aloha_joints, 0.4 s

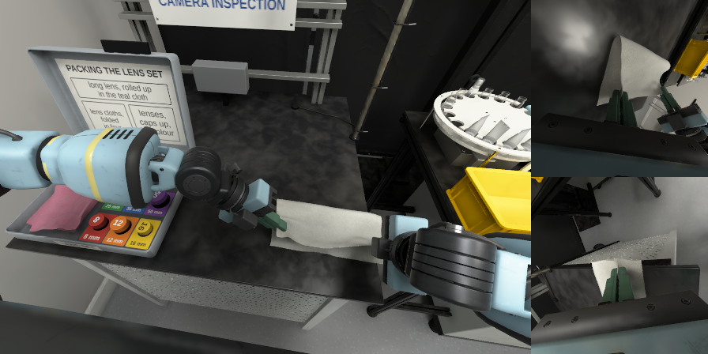R joints 84 49 -73 142 36 -103 173, 418 -200 34, 50 -9 -86, -87 2 -50, 2. L joints 113 40 -103 116 91 -35 74, 431 12 34, 0 -69 -73, 6 -73 69, 2. Torso joints 370. Base. Head 8 50. Camera 204 11 467, 64 9 -77, 14 -99 0
[1.968, 0.690, -1.792, 2.024, 1.594, -0.614, 1.285, 0.02, 1.467, 0.857, -1.272, 2.473, 0.636, -1.792, 3.015, 0.02, 0.370, 0.000, 0.000, 0.000, 0.140, 0.871]

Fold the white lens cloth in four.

[1.972, 0.683, -1.815, 2.043, 1.532, -0.620, 1.233, 0.00, 1.411, 0.846, -1.262, 2.484, 0.574, -1.808, 3.010, 0.00, 0.370, 0.000, 0.000, 0.000, 0.139, 0.872]
